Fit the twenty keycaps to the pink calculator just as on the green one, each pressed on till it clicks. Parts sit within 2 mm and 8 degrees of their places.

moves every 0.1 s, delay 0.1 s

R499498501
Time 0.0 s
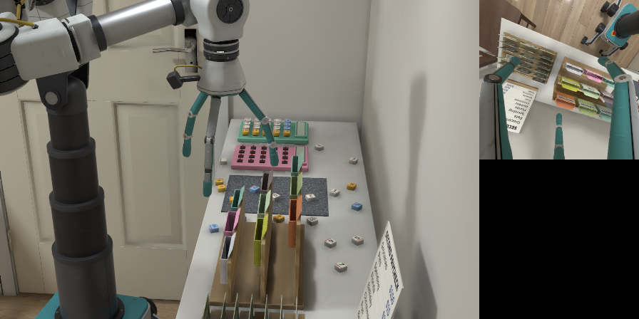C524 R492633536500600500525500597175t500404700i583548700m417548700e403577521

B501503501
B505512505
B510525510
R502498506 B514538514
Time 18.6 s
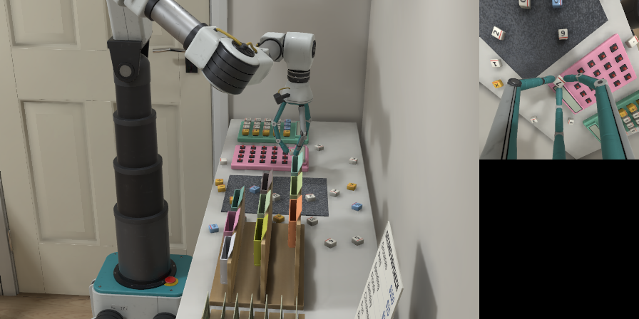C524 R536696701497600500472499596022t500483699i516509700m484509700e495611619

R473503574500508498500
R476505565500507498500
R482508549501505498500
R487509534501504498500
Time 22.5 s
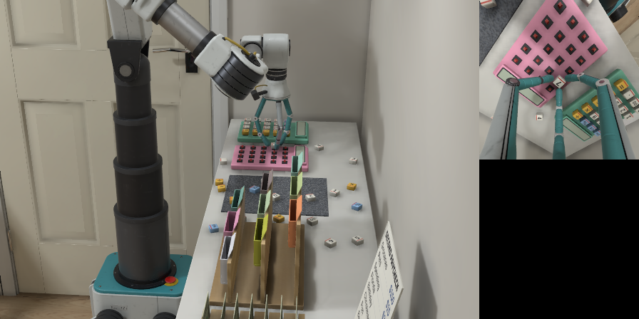C524 R526703729500600500482500598028t500480699i518510700m482510700e498622642

R492489495
R489493492
R488498492
R490503493
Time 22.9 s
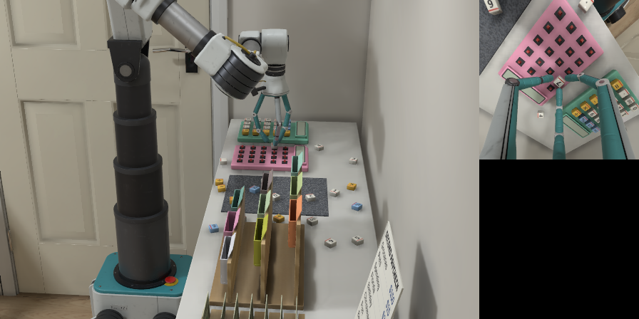C524 R525700728500600500482500598028t500480699i518510700m483510700e498622640

R493510497
R496516499
R498519500
R498521499
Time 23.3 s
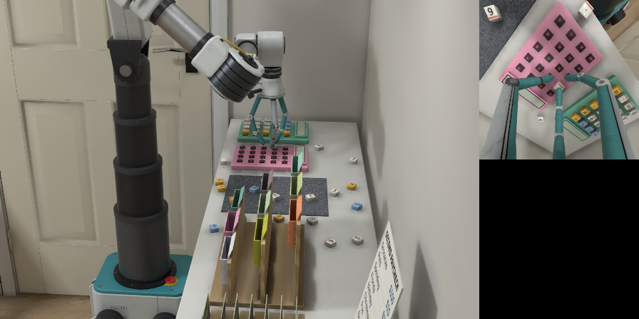C524 R523702726501600501482499598027t500480699i518510700m484510699e497623639

R497520498m498501503
Rm495502505
Rm493504507
Rm492505508
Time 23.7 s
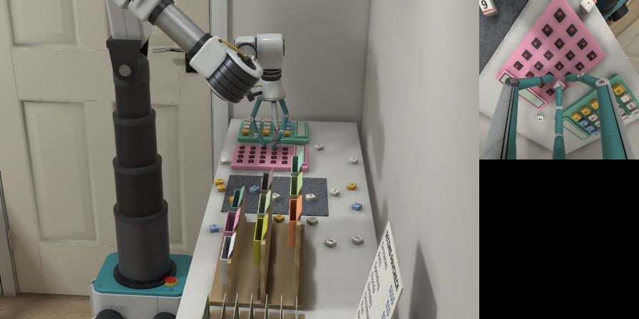C524 R524703727503600502482498598024t500480699i518510700m487507694e496623639

Rm491505509
R494517496497500503500m490506510
R494515496t500497500i503501500m486508510
R494508496m484509511
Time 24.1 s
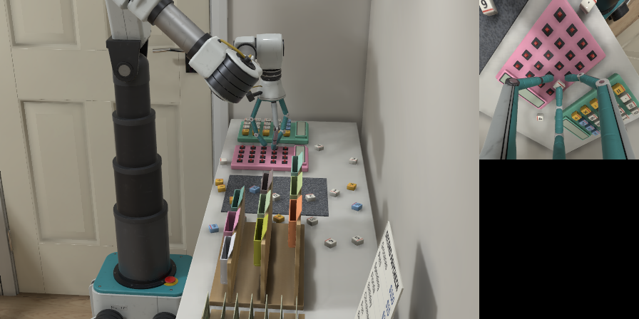C524 R524703727503600502482498598024t500479699i518511700m487507695e496623638

R494498495m482510511
R493488488498502503500
R492481479498505503500m484509507e500490480
R489477464499510502500m487507503
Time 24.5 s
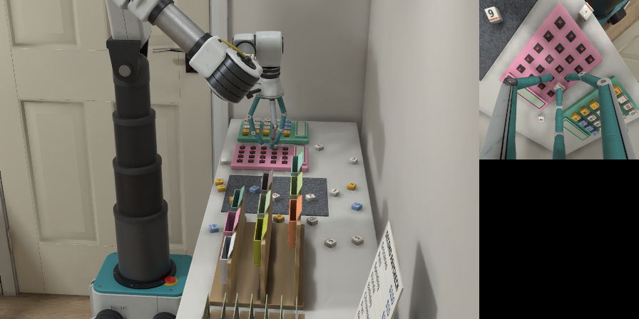C524 R522701725501600501482499598035t500477700i520512700m478514703e496623637

R485476450499515501500m498500498
R480479437499518500500m508495495
R478482430499520500500m510494495
R478485426499521500500
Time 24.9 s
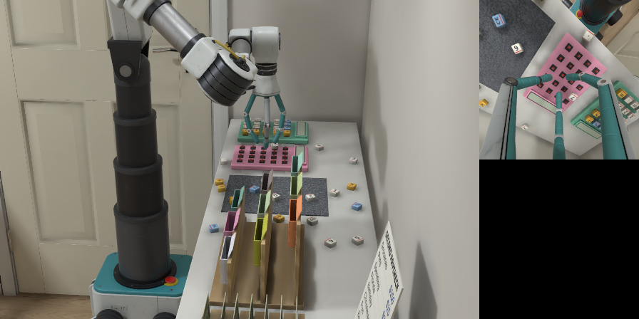C524 R518694709500600500498500600038t500477700i520512700m475514702e492620624

R477488425500522501500
R477492424500522501500
R477495424499522500500m501500500
R477499424499522500500
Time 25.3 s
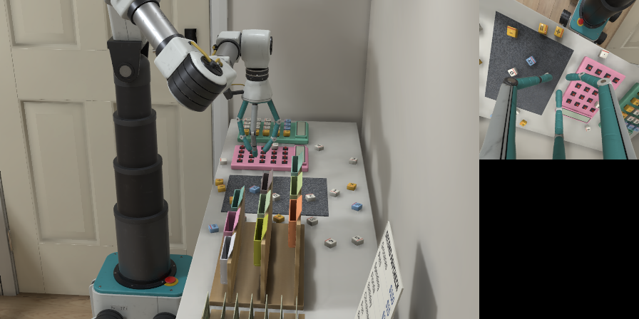C524 R511691685500600501521499598034t500477700i520512700m479512700e477615604

R477502424499522500500e439464447
R477506424499522500500e439459451
R477509424500522500500
R477512426500522500500
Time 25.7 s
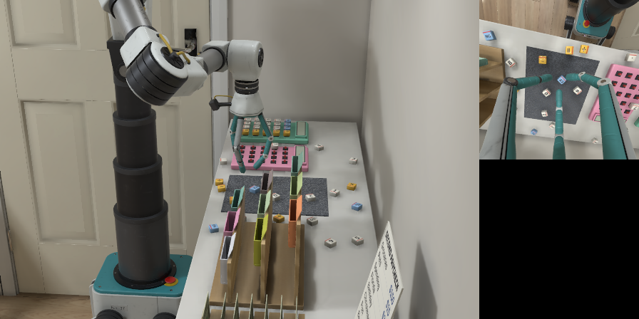C524 R504692661500600500544500590034t500477700i520512700m480512700e459605587

R478514428500521500500
R480515435499519500500
R483516445499515500500
R488517461499511500500
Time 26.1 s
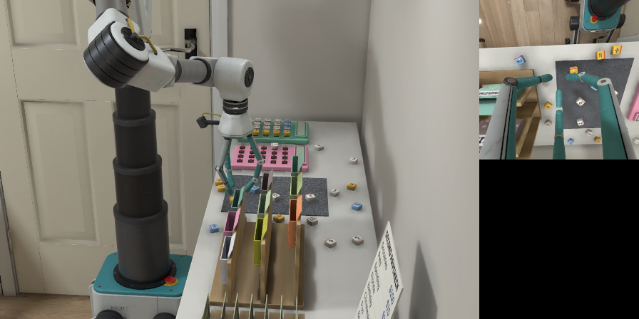C524 R497697639500600500563500578034t500477700i520512700m480512700e441592577

R492517475500507500500
R495513488500504500500
R497509494
hold
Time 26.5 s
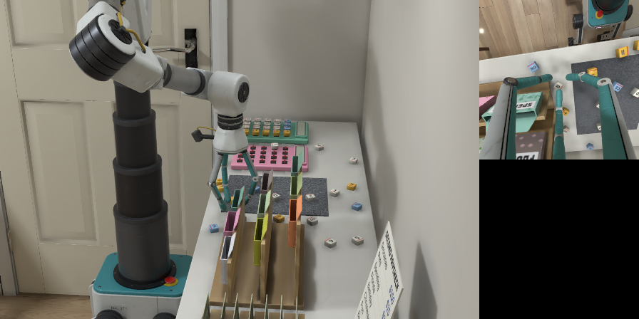C524 R495702630500600500569500572034t500477700i520512700m480512700e435588575

hold
hold
hold
R500505502
R501510502
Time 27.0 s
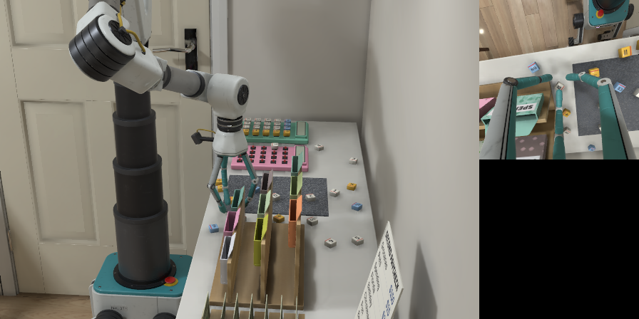C524 R494703630500600500569500572034t500477700i520512700m480512700e435588575

R501513502
R500512501
R499509501
R499506502
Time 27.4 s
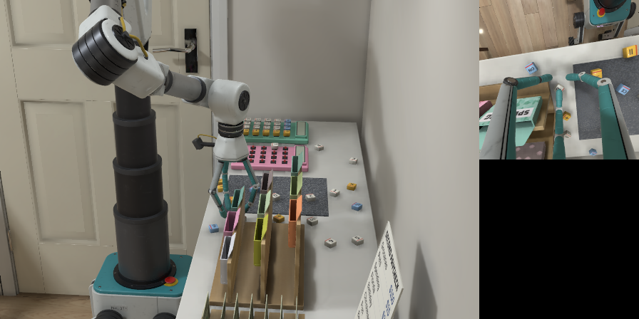C524 R495707630500600500569500572034t500477700i520512700m480512700e436590575

R497503505
R495502508
R493502511
R491502513m500502501
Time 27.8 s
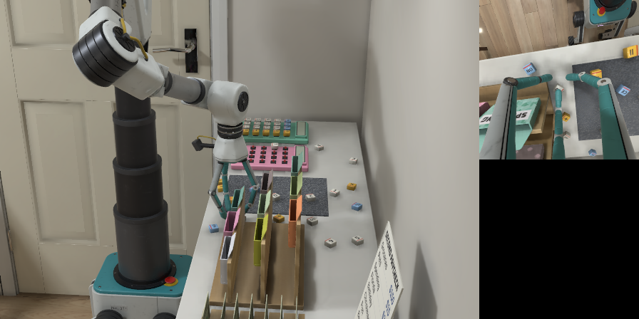C524 R494707632501600500569500572033t500477700i520512700m480510698e436591576

R491502514
R492502513m499503502
R493501510m498503502
R495500506
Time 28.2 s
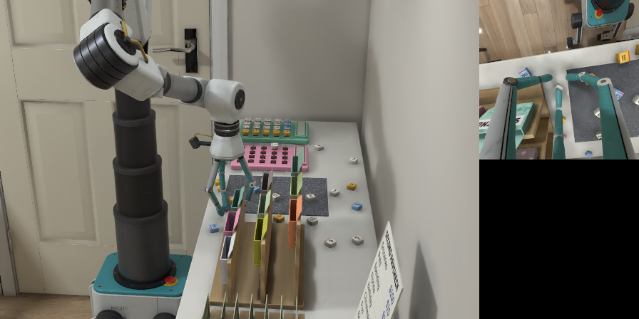C524 R493707635501600500569499572033t500477700i520512700m481511699e437593576

R496497503m497503502
R499493501500499501500
R505489500500495501500
R512487498500490500500
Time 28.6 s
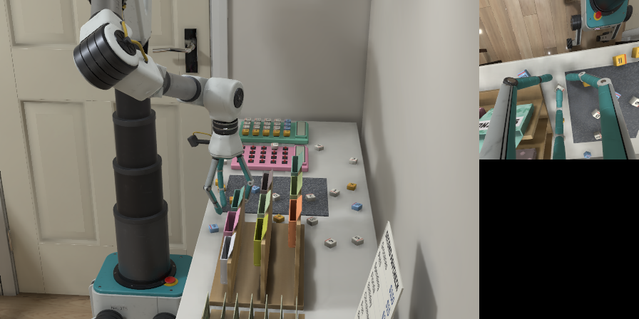C524 R492706636500600500569500573035t500477700i520512700m479513700e436593576

R516492497500486500500m501499500
R516498497500486500500m501499499
R511502498500490500500
Rm501499499
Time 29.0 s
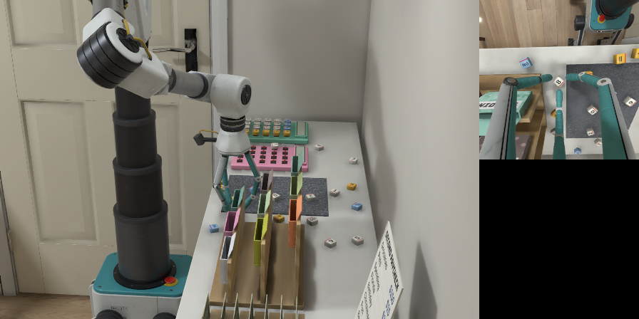C524 R497705634500600500559500581034t500477700i520512700m479512700e438592576

R502500501
hold
hold
hold
R500501501
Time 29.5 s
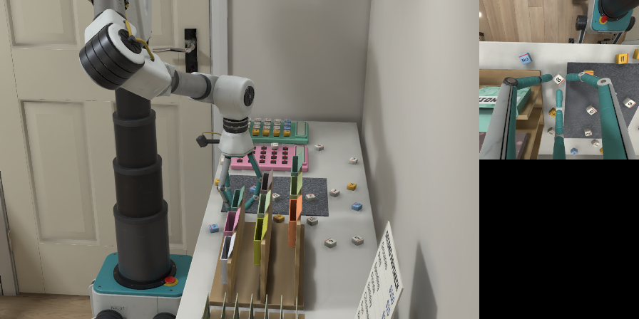C524 R498705634500600500556500583034t500477700i520512700m480512699e439593577

R501503501
R501506501
R500509501
R499509501
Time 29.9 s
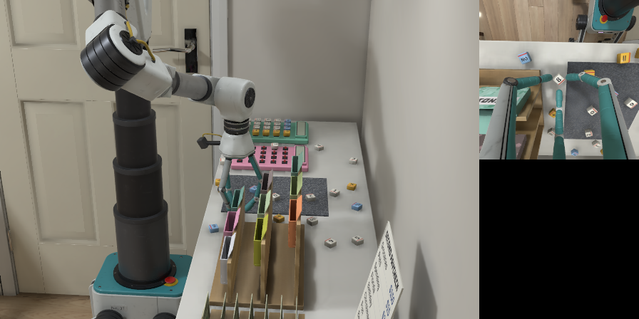C524 R498706634500600500556500583034t500477700i520512700m480512699e439594577

R499508501
R499506501
hold
hold
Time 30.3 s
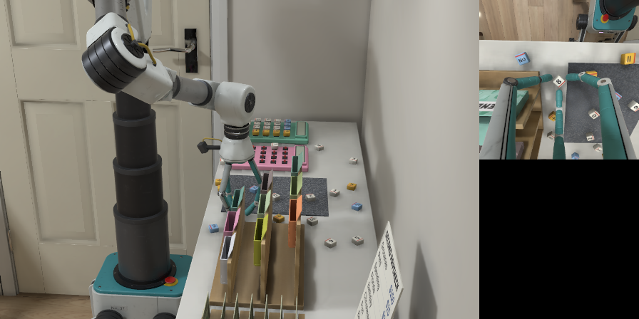C524 R498709634500600500556500583034t500477700i520512700m480512699e440595577

hold
Rt500503500i497499500m502499500
Rt500505500i495498500m504498500
Rt500505500m504498500
Rt500505500i495497500m504498500
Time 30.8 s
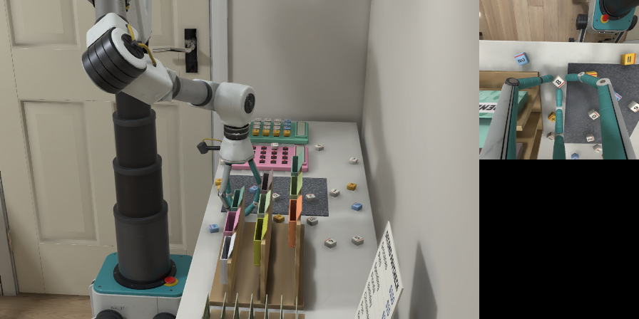C524 R498709634500600500556500583027t500481699i518510700m483510699e440595578

Rt500505500i495497500m504497500
Rt500505500
Rt500501499i498498499m501499499
Rt500503499i496497498m503497499
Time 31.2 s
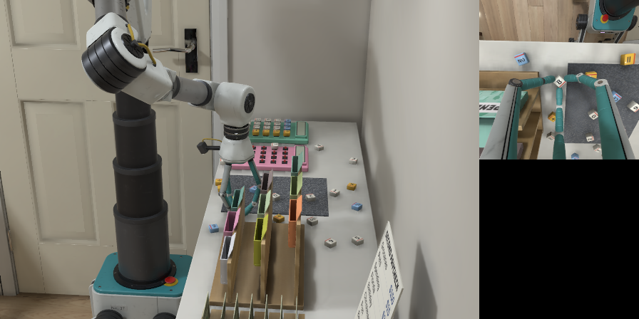C524 R498709634500600500556500583022t500484700i516510700m484510700e440595577

hold
R500497502i496498499
R500493503m504498499
R501487506500498500500
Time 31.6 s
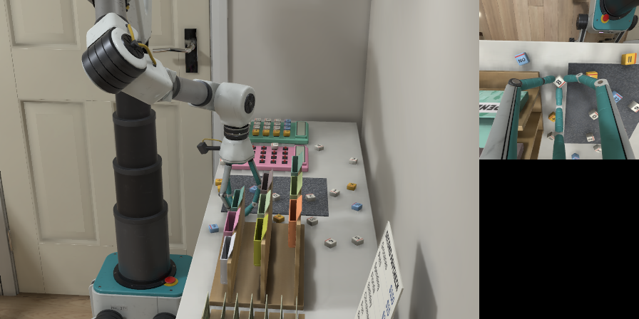C524 R498709634500600500556500583022t500484700i515509700m484509700e440595577

R502482512500494500500e505493499
R505479524499486500500
R509479538499477500500
R512480551499467500500
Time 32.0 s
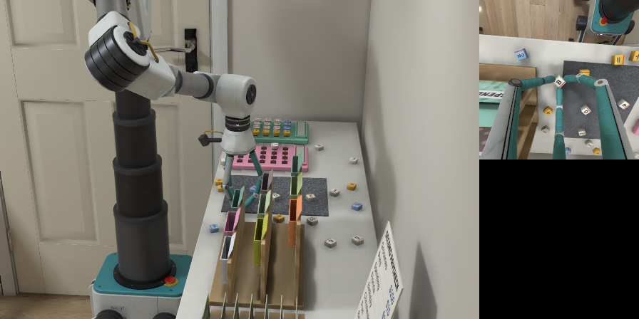C524 R500704640500600500546500589022t500484700i515509700m484510700e443595578

R515482560500460500500
R517483564500455500500
R518485566500453500500
R518487566499451500500
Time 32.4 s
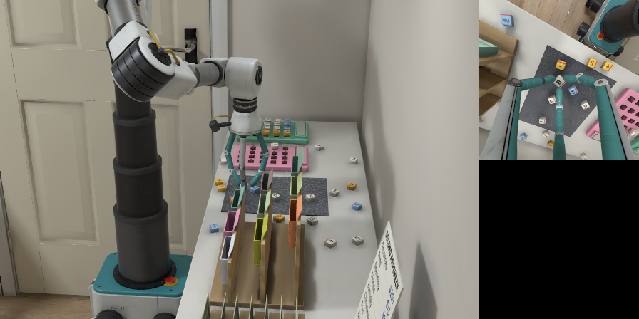C524 R504699656500600500509500600022t500484700i515509700m484510700e453601583

R519489565500451500500
R518491564500450500500e555511538
R519493564500449500500e555507540
R519495563500449500500
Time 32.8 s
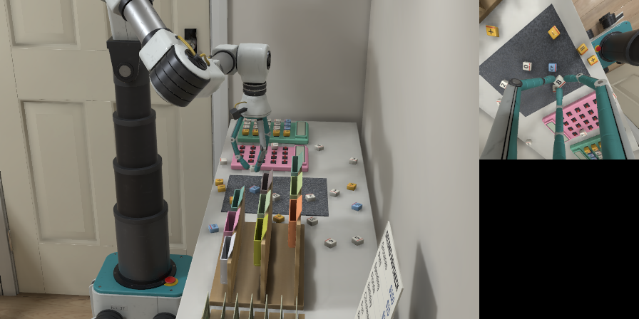C524 R511696676500600500457500590022t500484700i515509700m484510700e469608594

R518497563500449500500
R518498563500449500500
R518500563500448500500
R519501562500449500500i497499499
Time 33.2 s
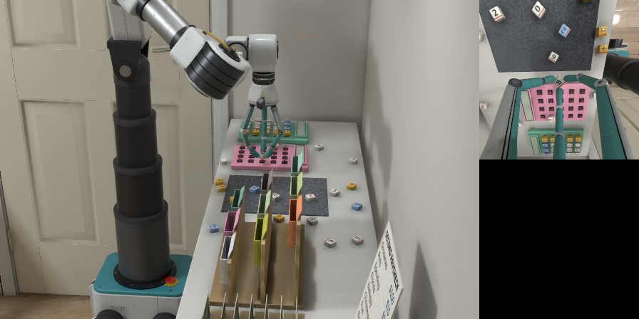C524 R517695696500600500416500554022t500484700i515509700m484510700e487610608

R518502561500450500500
R516504555500455500500
R513506547500461500500
R510508535500471500500
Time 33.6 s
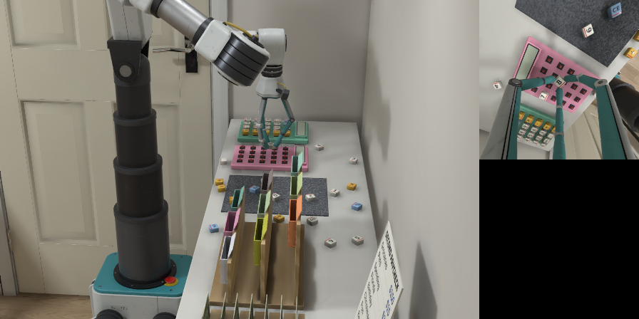C524 R523697714500600499400500504022t500484700i516510700m484510700e500609625

R507510524501480500500
R503509513501489500500
R501508506
hold
